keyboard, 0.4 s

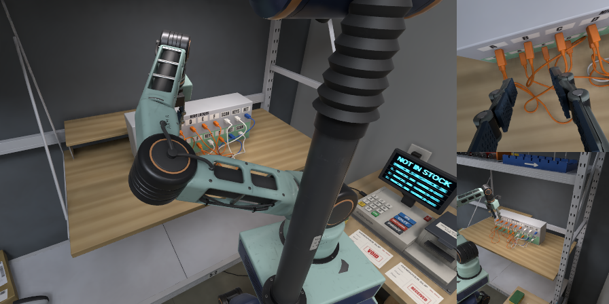R -177 390 727, -19 94 30, 85 0 53, 48. Camera 583, 2 56 83, 100 -4 0

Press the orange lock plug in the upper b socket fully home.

> a6 f11 w13 l1 x25
